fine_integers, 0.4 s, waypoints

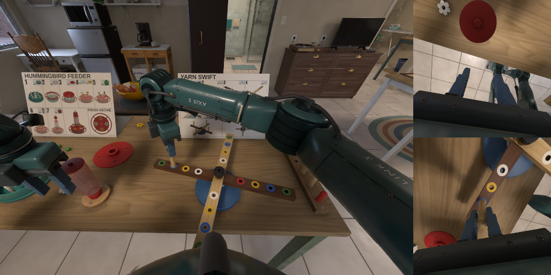R 461 130 1010, 0 0 -100, -86 -51 0, 17. L 296 350 1042, 0 0 -100, 10 -100 0, 48. Base. Camera 114 3 1355, 77 3 -64, 4 -100 0
46074,13020,100976,-27252,15576,-26,1723,29609,35043,104213,-31345,-1507,-21,4772,0,0,0

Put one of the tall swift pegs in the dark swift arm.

46070,13022,100999,-27254,15573,-27,3623,29608,35042,104213,-31345,-1506,-21,4772,4,-3,-1
